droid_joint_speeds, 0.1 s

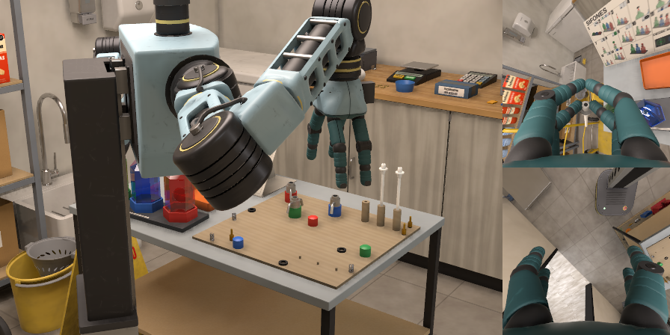R joints 107 104 -70 142 -62 115 134, 241 -340 485, 0 0 -100, 0 100 0, 112, tips 19 -66 131, 19 66 131, -19 66 131, -19 -66 131. L joints -32 14 101 115 42 -70 38, 27 757 401, 26 80 -54, 51 -59 -63, 0, tips 18 5 131, 19 -8 130, -19 -13 131, -19 12 131. Torso joints 859. Base. Camera -138 -1297 839, 23 91 -33, 97 -25 -1

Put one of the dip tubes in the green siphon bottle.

[0.00, 0.00, 0.00, 0.00, 0.00, 0.00, 0.00, 0.00, 0.000, 0.000, 0.000, 0.000, 0.000, 0.000, 0.000, 0.000, 0.000, 0.000, 0.000, 0.000, 0.14, 0.25, 0.16, -0.30, -0.06, -0.09, 0.42, 1.00, 0.000, 0.000, 0.000, 0.000, 0.000, 0.000, 0.000, 0.000, 0.000, 0.000, 0.000, 0.000, 0.000, 0.000, 0.000, 0.00]
